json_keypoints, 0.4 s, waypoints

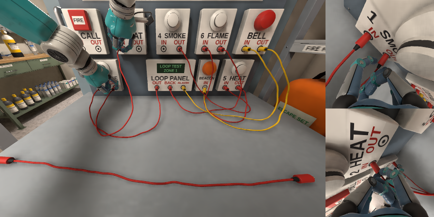R 619 153 226, 62 38 -69, -79 32 -53, 0, tips 0 24 80, 8 0 124, 0 -5 97, -8 0 124. L 621 226 67, 60 -15 -79, 80 10 59, 0, tips 0 -24 80, 16 0 124, 0 5 96, -16 0 123. Base. Head 0 32. Camera 166 0 247, 85 0 -53, 0 -100 0
{"right": {"points": [545.3, 108.1, 308.8, 627.0, 150.2, 231.0, 611.2, 156.6, 220.5], "thumb": [0.0, 23.9, 79.7], "index": [8.1, 0.0, 123.6], "middle": [0.0, -4.9, 97.2], "ring": [-8.4, 0.0, 123.9]}, "left": {"points": [549.3, 244.0, 162.0, 628.9, 227.4, 73.1, 612.8, 225.4, 61.4], "thumb": [0.0, -23.7, 79.6], "index": [16.4, 0.0, 123.7], "middle": [0.0, 5.3, 96.2], "ring": [-16.1, 0.0, 123.3]}, "base": [0.0, 0.0, 0.000], "head": [0.000, 0.556]}

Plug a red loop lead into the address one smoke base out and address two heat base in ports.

{"right": {"points": [546.8, 107.8, 307.9, 628.7, 149.7, 230.2, 613.0, 156.1, 219.7], "thumb": [0.0, 22.8, 83.7], "index": [15.5, 0.0, 123.2], "middle": [0.0, -11.3, 86.6], "ring": [-15.9, 0.0, 123.5]}, "left": {"points": [550.4, 243.5, 161.0, 629.8, 226.9, 72.1, 613.8, 224.9, 60.4], "thumb": [0.0, -23.2, 83.6], "index": [16.6, 0.0, 123.7], "middle": [0.0, 12.3, 84.8], "ring": [-16.4, 0.0, 123.2]}}
